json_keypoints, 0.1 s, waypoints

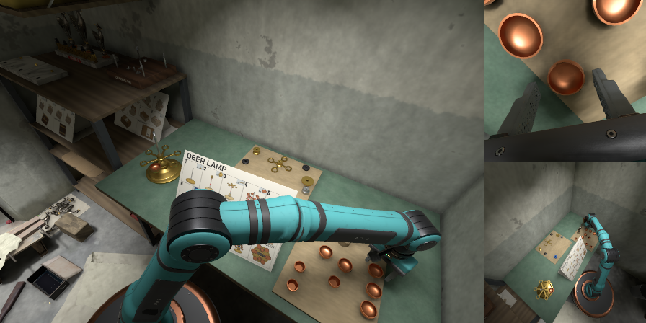R 346 -741 56, 0 0 -100, 69 72 0, 62. Camera -76 -372 805, 72 16 -67, 24 -97 2
{"arm": {"points": [346.4, -741.0, 176.4, 317.8, -770.9, 56.5, 374.7, -711.7, 56.3]}}

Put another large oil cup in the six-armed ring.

{"arm": {"points": [346.2, -741.0, 155.9, 317.7, -771.0, 36.0, 374.6, -711.8, 35.8]}}
